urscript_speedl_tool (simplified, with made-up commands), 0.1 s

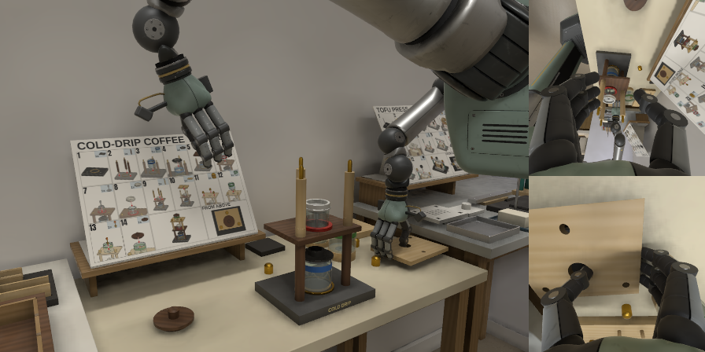R 368 433 1091, 0 100 0, -82 0 -58, 67, tips 0 -44 145, 23 40 147, 0 40 147, -23 40 147. L -107 104 760, 32 93 20, -53 0 85, 50, tips 0 35 145, 23 -33 146, 0 -33 147, -23 -33 147. Base. Camera 466, 0 20 98, 100 1 0

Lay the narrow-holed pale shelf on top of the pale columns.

right: speedl(in_tool([0.005, -0.005, -0.070, 0.00, 0.00, 0.00]), a=5)
right: rq_move(149)
right: set_thumb([0.000, 0.000, 0.000])
right: set_index([0.000, 0.000, 0.000])
right: set_middle([0.000, 0.000, 0.000])
right: set_ring([0.000, 0.000, 0.000])
left: speedl(in_tool([0.000, 0.000, 0.000, 0.00, 0.00, 0.00]), a=5)
left: rq_move(154)
left: set_thumb([0.000, 0.000, 0.000])
left: set_index([0.000, 0.000, 0.000])
left: set_middle([0.000, 0.000, 0.000])
left: set_ring([0.000, 0.000, 0.000])
set_base([0.000, 0.000, 0.00])
